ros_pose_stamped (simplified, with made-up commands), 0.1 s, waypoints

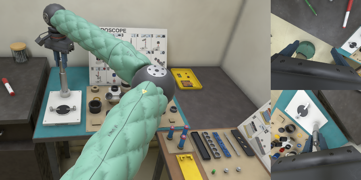R 921 -55 183, 0 0 -100, 28 96 0, 21. L 671 239 254, 0 0 -100, 50 -87 0, 110. Camera 117 -381 680, 81 0 -59, 7 -99 10
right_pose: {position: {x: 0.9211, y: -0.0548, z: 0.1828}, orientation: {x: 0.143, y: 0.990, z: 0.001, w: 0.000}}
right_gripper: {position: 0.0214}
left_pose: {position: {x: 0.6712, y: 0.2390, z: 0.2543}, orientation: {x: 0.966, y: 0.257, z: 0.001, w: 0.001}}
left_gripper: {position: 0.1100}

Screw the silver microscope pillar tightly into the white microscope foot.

right_pose: {position: {x: 0.9208, y: -0.0557, z: 0.1831}, orientation: {x: 0.242, y: 0.970, z: 0.000, w: 0.000}}
right_gripper: {position: 0.0000}
left_pose: {position: {x: 0.6711, y: 0.2387, z: 0.2545}, orientation: {x: 0.967, y: 0.253, z: 0.001, w: 0.001}}
